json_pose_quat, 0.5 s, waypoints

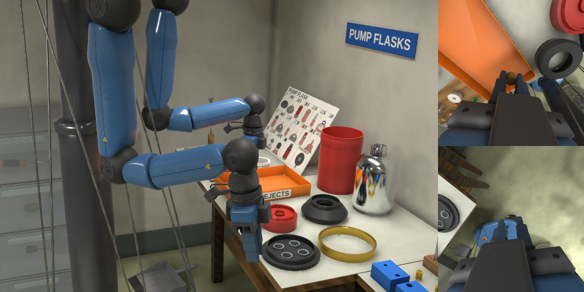R 411 -304 165, 17 -3 -98, -15 -99 0, 24. L 327 324 113, 0 1 -100, -29 -96 0, 21. Base. Camera 499 -1236 735, -17 93 -33, 98 19 2
{"right": {"position": [0.411, -0.304, 0.165], "rotation": [0.008, 0.993, -0.073, 0.087], "gripper": 0.024}, "left": {"position": [0.327, 0.324, 0.113], "rotation": [0.003, -0.989, 0.149, 0.002], "gripper": 0.021}, "base": [0.000, 0.000, 0.000]}

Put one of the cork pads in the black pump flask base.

{"left": {"position": [0.421, 0.155, 0.096], "rotation": [-0.002, -0.898, 0.441, -0.001], "gripper": 0.015}}
